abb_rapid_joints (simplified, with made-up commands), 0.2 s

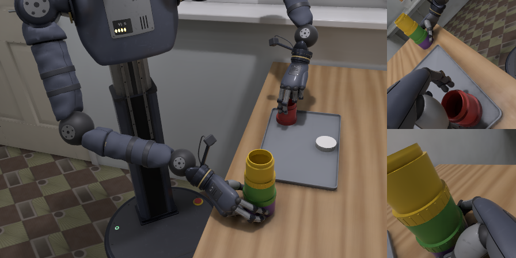R joints 25 2 -60 68 -16 -21 112, 537 177 22, 14 84 -53, 99 -16 1, 74, tips 15 1 125, 24 90 126, 6 90 125, -10 43 56, -22 42 51. L joints 76 113 -125 113 132 -29 -93, 225 448 70, 0 0 -100, -65 76 0, 75, tips 15 -1 125, 23 -91 125, 6 -89 126, -10 -40 66, -21 -39 59. Torso joints 814. Base. Camera 1180 -167 792, -78 23 -59, 34 94 -8
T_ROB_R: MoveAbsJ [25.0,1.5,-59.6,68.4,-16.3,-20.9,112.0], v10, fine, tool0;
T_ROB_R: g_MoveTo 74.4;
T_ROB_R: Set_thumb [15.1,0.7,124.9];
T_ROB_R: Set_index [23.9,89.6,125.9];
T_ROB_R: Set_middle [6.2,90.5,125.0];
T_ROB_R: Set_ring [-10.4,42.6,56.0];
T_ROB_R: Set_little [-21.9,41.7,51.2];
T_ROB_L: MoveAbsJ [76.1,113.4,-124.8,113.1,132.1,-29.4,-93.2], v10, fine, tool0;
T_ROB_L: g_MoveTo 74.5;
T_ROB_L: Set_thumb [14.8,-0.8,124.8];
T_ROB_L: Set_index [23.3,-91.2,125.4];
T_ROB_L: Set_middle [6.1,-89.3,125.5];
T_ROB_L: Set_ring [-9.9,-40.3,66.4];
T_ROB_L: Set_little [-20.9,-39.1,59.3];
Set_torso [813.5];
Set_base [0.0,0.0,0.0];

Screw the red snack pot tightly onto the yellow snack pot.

T_ROB_R: MoveAbsJ [25.0,1.4,-59.6,68.2,-16.4,-20.8,112.0], v10, fine, tool0;
T_ROB_R: g_MoveTo 59.7;
T_ROB_R: Set_thumb [15.9,31.2,123.8];
T_ROB_R: Set_index [22.0,74.6,125.7];
T_ROB_R: Set_middle [5.9,75.9,123.6];
T_ROB_R: Set_ring [-10.2,42.5,56.1];
T_ROB_R: Set_little [-21.2,40.8,51.8];
T_ROB_L: MoveAbsJ [77.5,112.3,-127.3,111.9,133.1,-28.4,-94.7], v50, fine, tool0;
T_ROB_L: g_MoveTo 54.3;
T_ROB_L: Set_thumb [14.8,-10.8,124.8];
T_ROB_L: Set_index [23.3,-79.2,125.5];
T_ROB_L: Set_middle [6.1,-77.3,125.5];
T_ROB_L: Set_ring [-9.8,-40.4,66.9];
T_ROB_L: Set_little [-20.5,-39.1,59.2];
